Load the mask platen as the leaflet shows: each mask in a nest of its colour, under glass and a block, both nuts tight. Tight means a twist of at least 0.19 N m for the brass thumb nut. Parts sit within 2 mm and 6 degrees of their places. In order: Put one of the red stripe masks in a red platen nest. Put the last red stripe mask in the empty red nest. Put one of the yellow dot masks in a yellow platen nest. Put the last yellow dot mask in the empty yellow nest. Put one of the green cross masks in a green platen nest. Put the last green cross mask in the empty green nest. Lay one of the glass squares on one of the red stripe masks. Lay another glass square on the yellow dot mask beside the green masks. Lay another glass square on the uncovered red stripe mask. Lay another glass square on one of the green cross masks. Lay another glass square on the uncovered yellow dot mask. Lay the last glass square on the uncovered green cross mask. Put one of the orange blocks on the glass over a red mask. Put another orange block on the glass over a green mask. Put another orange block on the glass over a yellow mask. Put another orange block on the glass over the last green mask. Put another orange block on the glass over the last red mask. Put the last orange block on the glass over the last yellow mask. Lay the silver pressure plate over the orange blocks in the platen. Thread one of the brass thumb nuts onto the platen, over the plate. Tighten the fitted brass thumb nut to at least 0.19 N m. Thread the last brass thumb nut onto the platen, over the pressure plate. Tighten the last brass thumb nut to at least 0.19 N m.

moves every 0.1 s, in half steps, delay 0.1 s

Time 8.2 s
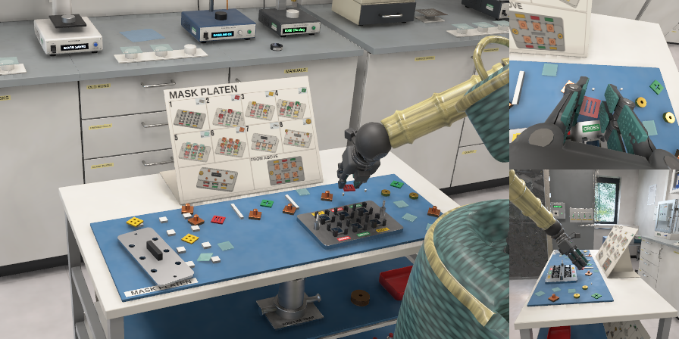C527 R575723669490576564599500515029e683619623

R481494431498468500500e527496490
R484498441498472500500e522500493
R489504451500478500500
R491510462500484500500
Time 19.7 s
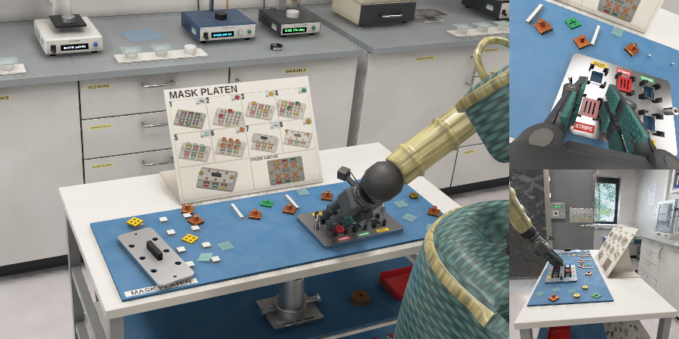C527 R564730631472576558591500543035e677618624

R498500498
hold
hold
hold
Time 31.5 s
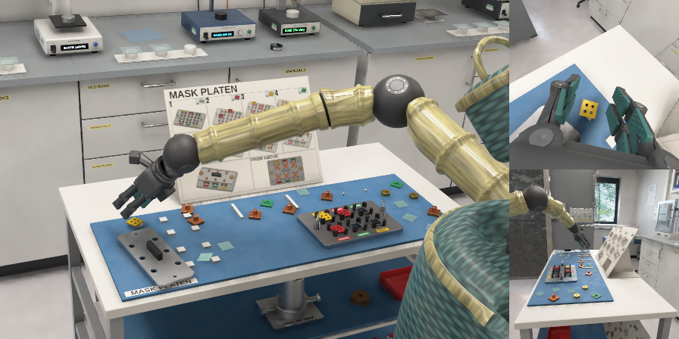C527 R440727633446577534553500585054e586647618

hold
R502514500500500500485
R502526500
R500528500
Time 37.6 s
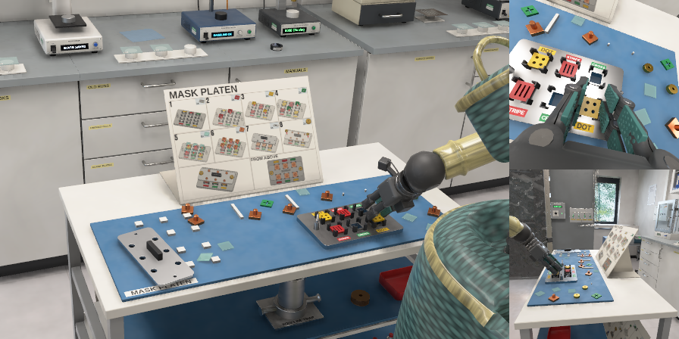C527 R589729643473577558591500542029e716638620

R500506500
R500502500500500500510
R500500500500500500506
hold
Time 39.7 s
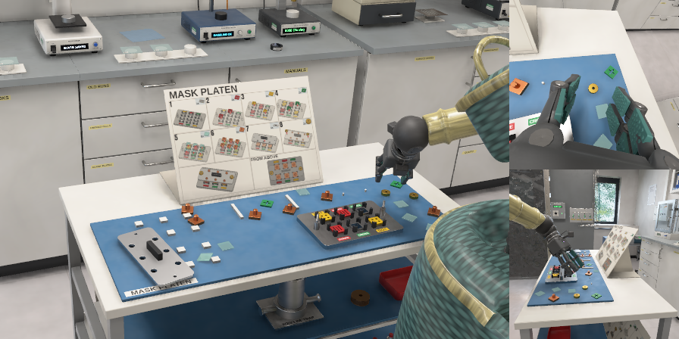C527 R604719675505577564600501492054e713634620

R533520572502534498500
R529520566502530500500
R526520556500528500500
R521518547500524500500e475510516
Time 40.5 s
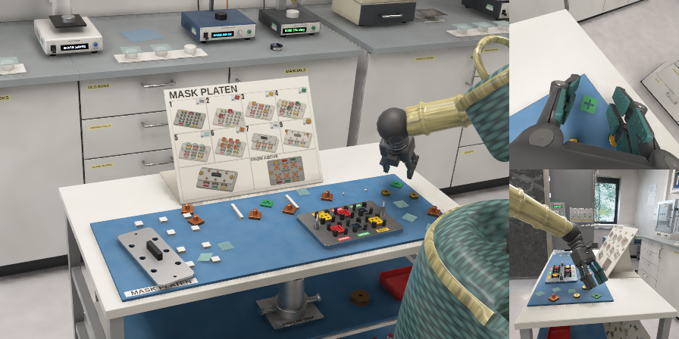C527 R615727701529577557589500454054e702637627

R500506504
hold
hold
hold
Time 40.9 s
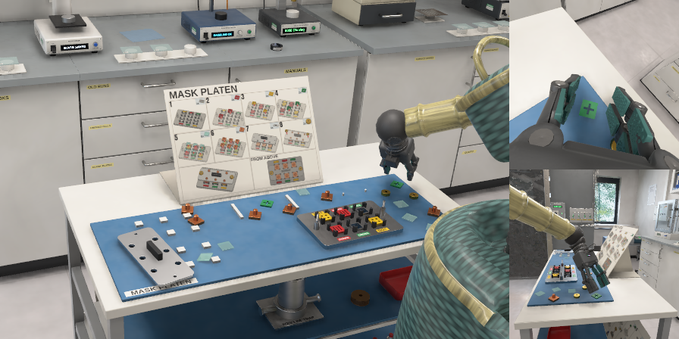C527 R615729702530577556588500453054e701638627

hold
hold
R498498498
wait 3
R500512498500502498485
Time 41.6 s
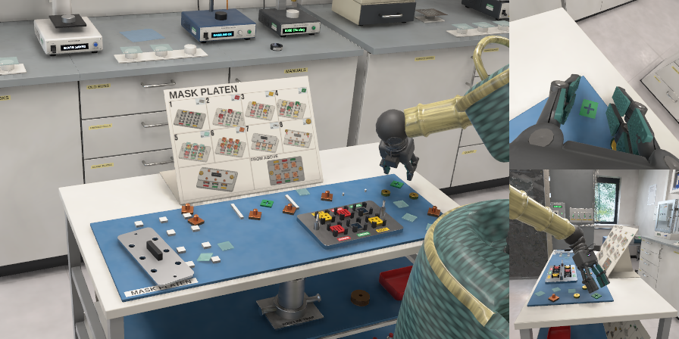C527 R615729702530577556588500453054e701638627

R500526498
R498526500
R498518500
R500510498
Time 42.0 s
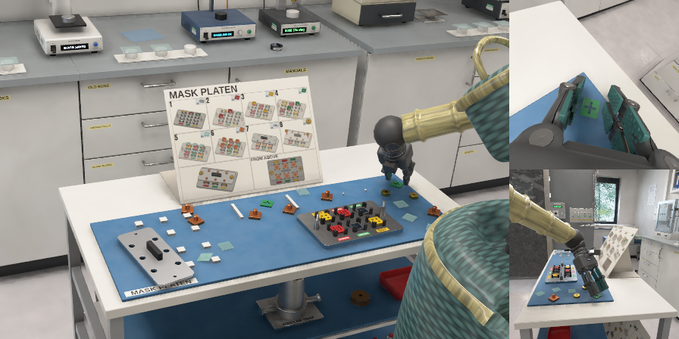C527 R615734702531577556588499452039e699639628

R500506498
R500504498
hold
hold
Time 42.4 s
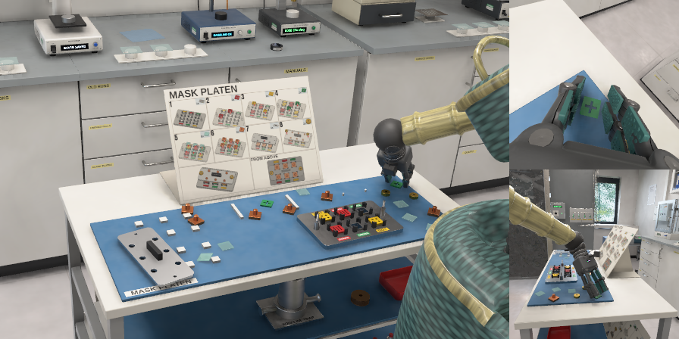C527 R615735702531577556588500452039e698639629

R500500500500500500481
hold
hold
hold
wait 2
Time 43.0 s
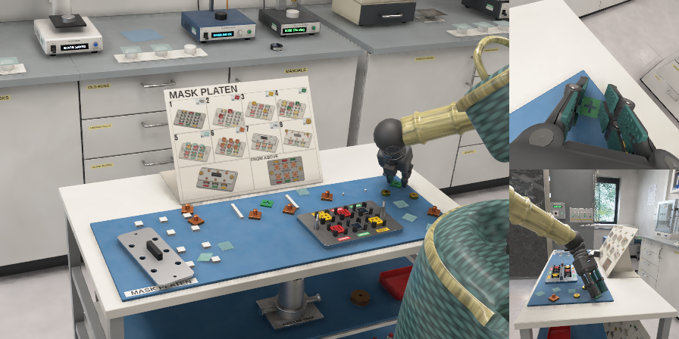C527 R615735702531577556588499452029e698639629

R498484496e508500497
R493468490500498500500e512494493
R482460471500488500500
R466462448500478500500
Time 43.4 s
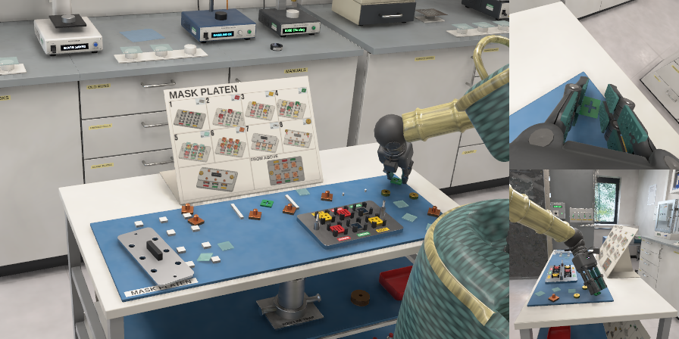C527 R614731701530577556588499453029e700639628

R457464431500470500500e521482483
R453468423500468500500e523488484
R450472419500466500500
R450476417500464500500
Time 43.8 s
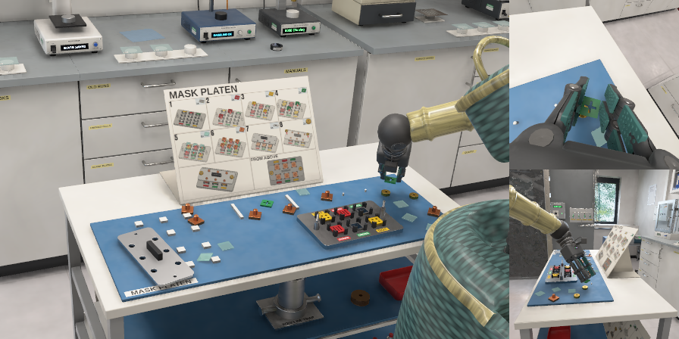C527 R605724686517576562597500474029e704635625

R448478417500464500500e513486487
R448480417500466500500e509492491
R448484417498466500500e504492494
R448488417498464500500
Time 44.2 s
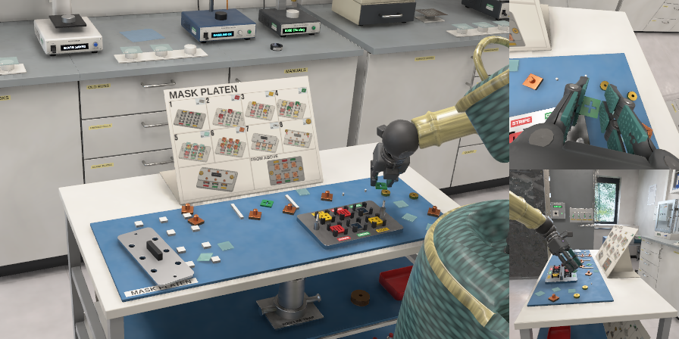C527 R595719667500576565600499500029e706631622

R446492415500464502500
R446496415500466502500e492492501
R453502423498468500500e488496503
R459510433498472500500e488498505
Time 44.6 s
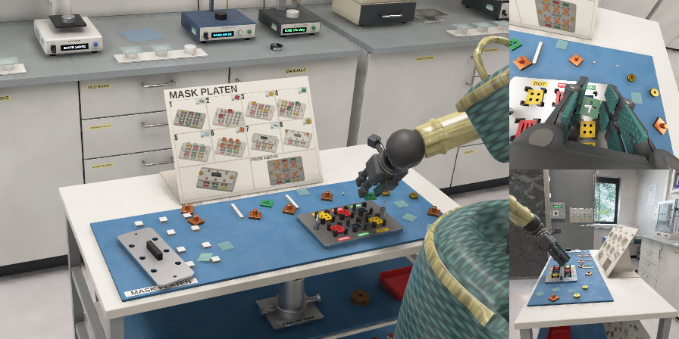C527 R584718649484576563597500526029e705629621

R466516444498476500500e486502507
R473524458500480500500
R482530473500486500500
R491528489
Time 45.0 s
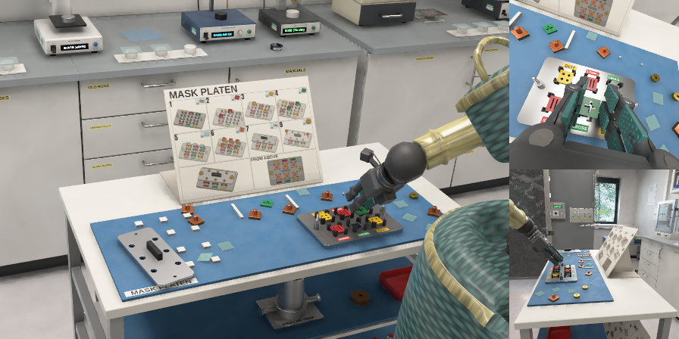C527 R577723638473576559591499542029e701629623

R498518496498498500500
R498510498
R500504498
hold
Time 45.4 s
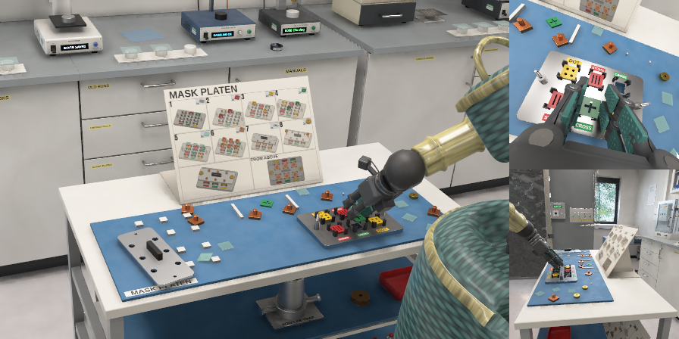C527 R577725637473577558590500543029e700630624

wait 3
R498502500
R498504500
R500508500
R500510500
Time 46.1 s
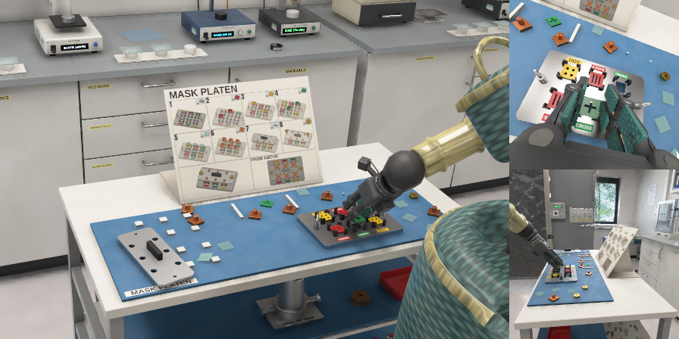C527 R576726637473577558590500543029e699631624

R500510498
R498510498
R498510500e498512506
R500508500
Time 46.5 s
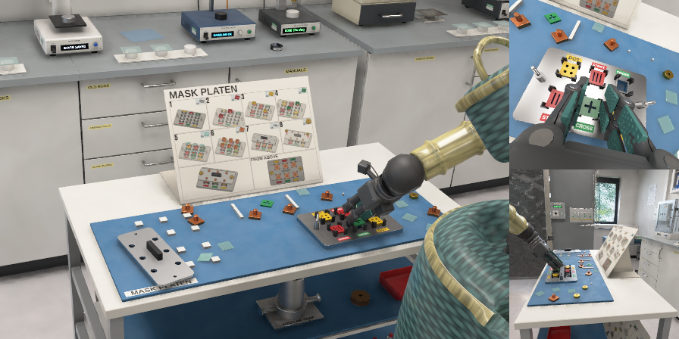C527 R577728637473577558590500543029e699632625

R500506500500500500510
R500502500500500500506
hold
hold
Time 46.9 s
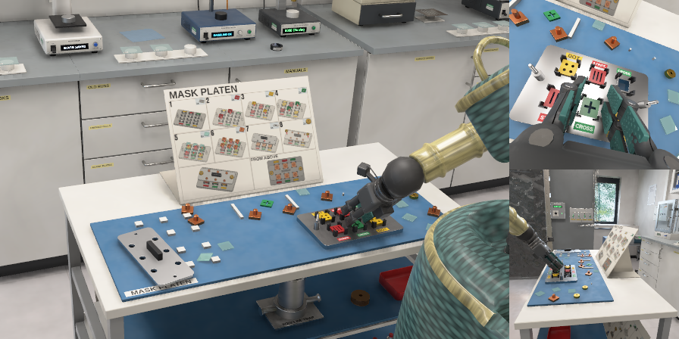C527 R577730637473577558590500543039e699633626

hold
hold
R498482498
R492466503500502500500
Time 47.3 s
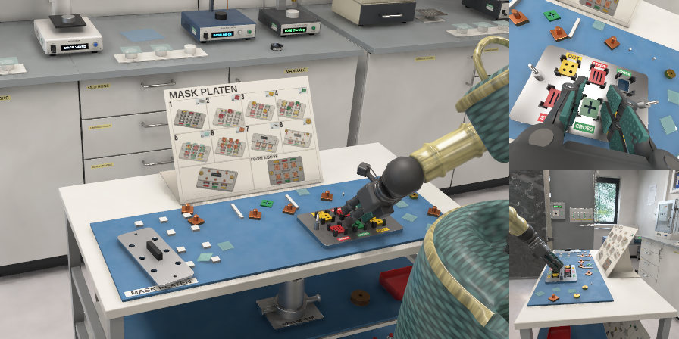C527 R577728637473577558590500543035e699632625

R469466516500510500500
R440476532500520500519e417472516
R419488544500528500500e383478524
R409494550500532500500e367482525
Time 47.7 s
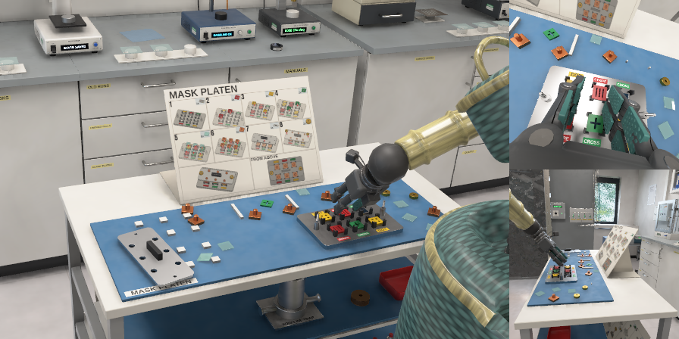C527 R568723642479577560594500533049e691627626

R409498550500534500500e365490521
R409502550502534500500e367498515
R407506550502534500500e370506511
R409508550502532500500e376514506
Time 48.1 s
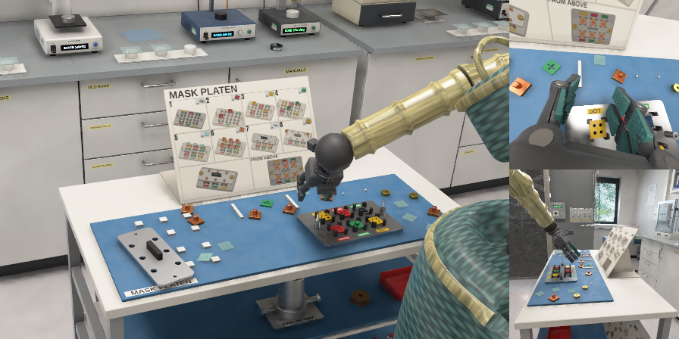C527 R548723653495577564600500508054e662625630

R417508546502530502500e386518504
R426510539502526502500e402522501
R440512532500522500500e418524500
R452514527500518500500e432524499
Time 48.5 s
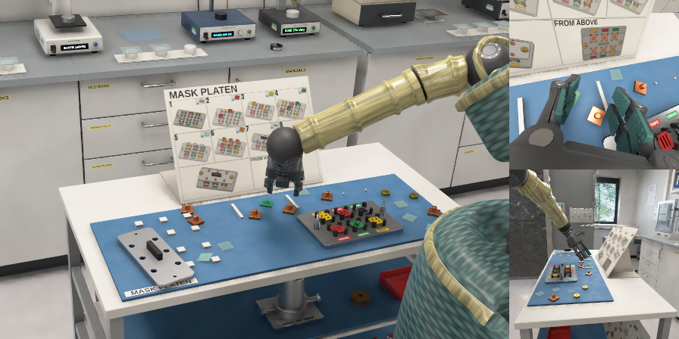C527 R529726663510577563599499484054e633630631

R463514523502514502500e452520499
R475514516502508502500
R487510511
R494508504
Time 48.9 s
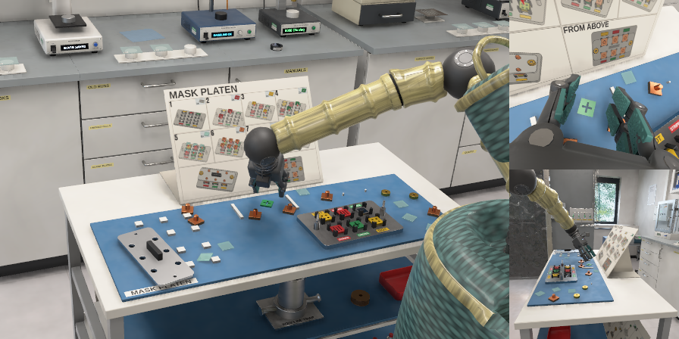C527 R523729667515577562597500477054e624634630

R498504500500500500500
hold
R500500500
hold
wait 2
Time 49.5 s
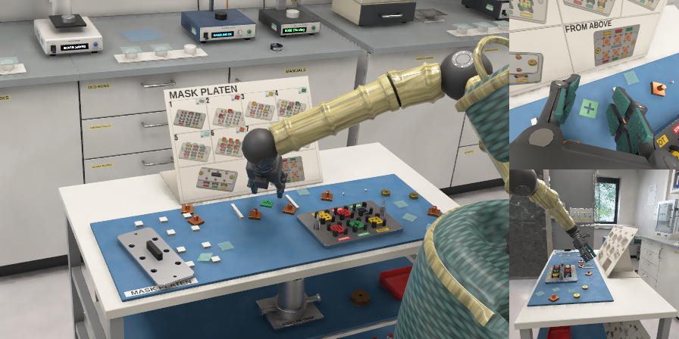C527 R523729667515577562597500477054e624634630

hold
R502500500
hold
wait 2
R500514498500500500485
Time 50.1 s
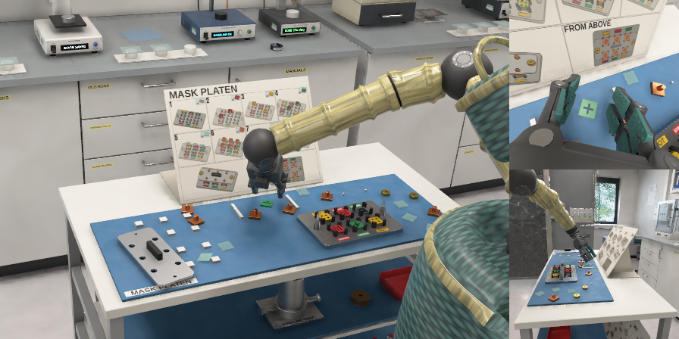C527 R523729667515577562597500477054e624634630

R500526498
R498526500
R498518500e496514504
R500510498e498512504
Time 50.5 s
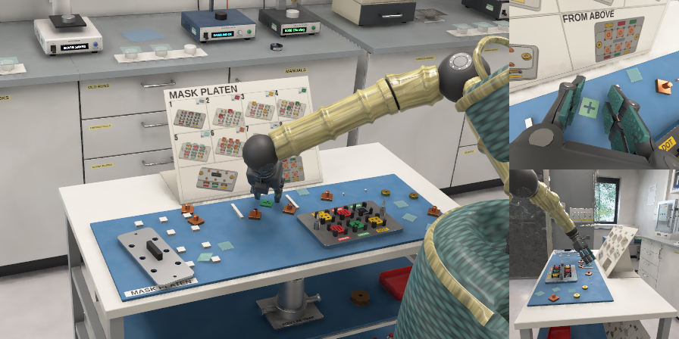C527 R523734667515577562597500477039e623636631

R502506500
R500504500
hold
hold
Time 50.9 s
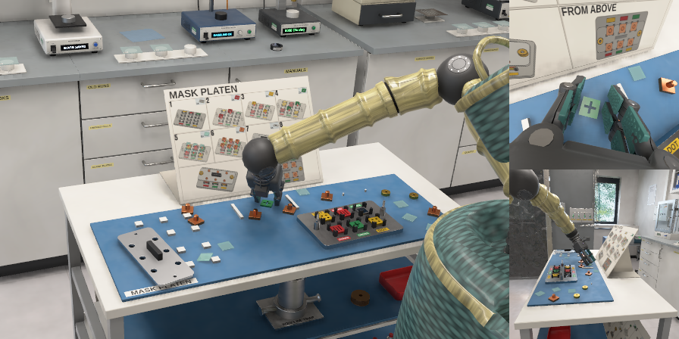C527 R523735667515577562597500477039e623637631

R500502498500500500481
hold
hold
hold
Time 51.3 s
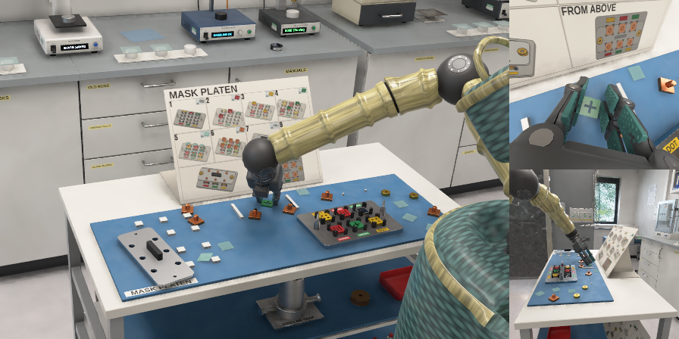C527 R523735667515577563597500477029e623637631

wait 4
R502486500500502500500
R510468499500504500500
R532460494500514500500e524478496
R555464488500524500500e532480500
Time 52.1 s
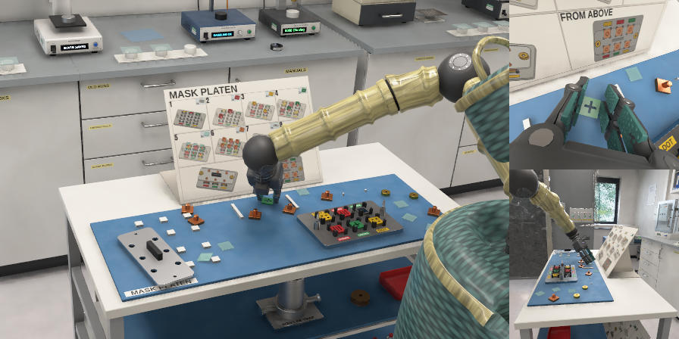C527 R524732667516577562597500476029e624635631

R575472487500532500500e538480499
R585474484500536498500e542478499
R589476482498538498500e544482499
R589478484498540498500e546482499
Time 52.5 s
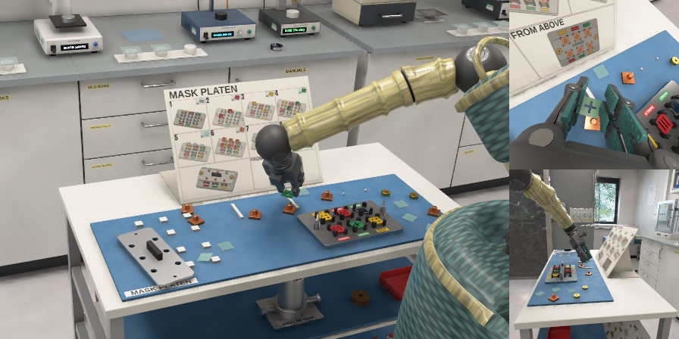C527 R539726664528577558590501456029e632630631

R591482484500540498500e548486501
R591486482500538498500e550488501
R591488482500538498500e552492500
R589492482498538498500e554494500
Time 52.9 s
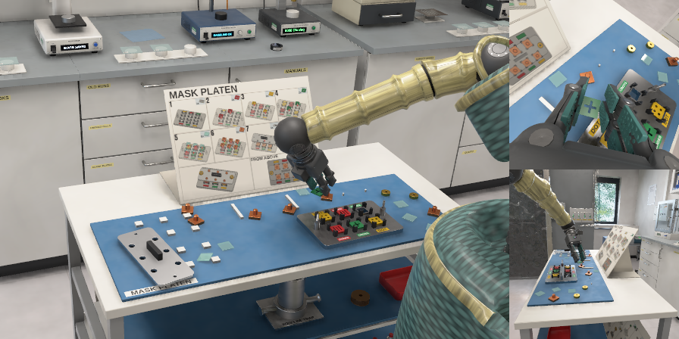C527 R558722661543577548574501433029e644627631

R583498484498536498500e550498501
R573502485500532498500e538484491
R561506486500526498500e521470485
R549508489500522500500e517480489
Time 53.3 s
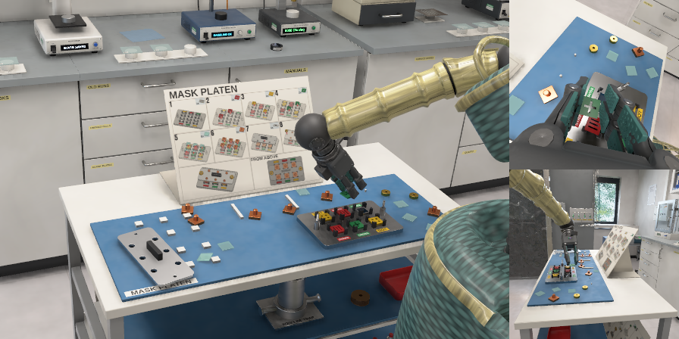C527 R576721658554577535555501416029e654625630

R534516492500516500500
R522522497498510500500
R510518499
R502510498
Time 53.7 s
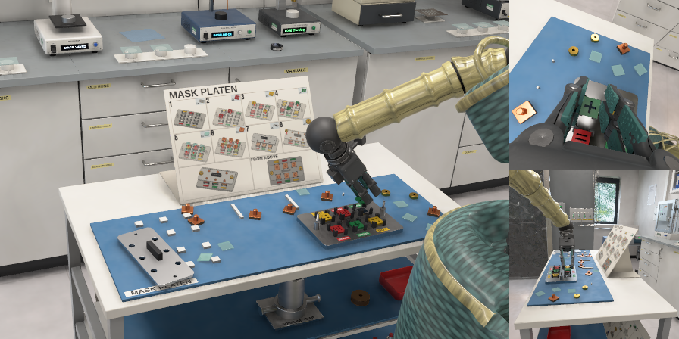C527 R585724656557577528544500410029e658623629

hold
hold
hold
R500502500
R500504500
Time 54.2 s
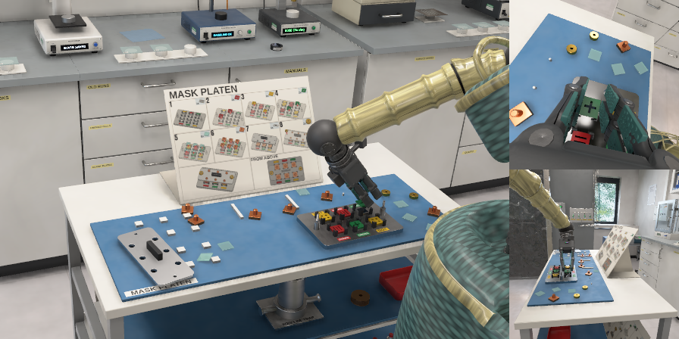C527 R585725656558577528544500410029e658624630

R500506500
R500510500
R500510500
R500510500
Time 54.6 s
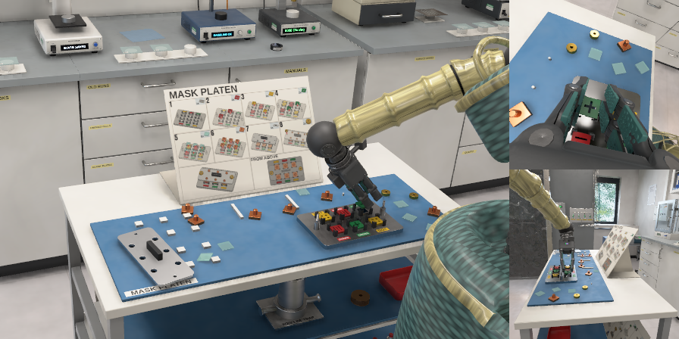C527 R585727656558577528544500410029e657624630

R498510498
R500510500
R500506500500500500510
R500500500500500500506
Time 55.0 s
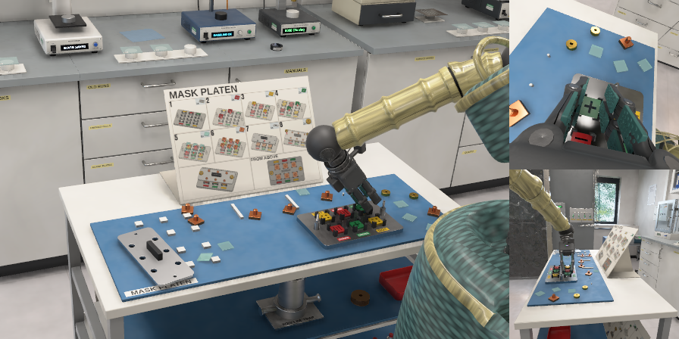C527 R585729656558577528544500410029e656625630

hold
hold
hold
hold
R500484498e508498499
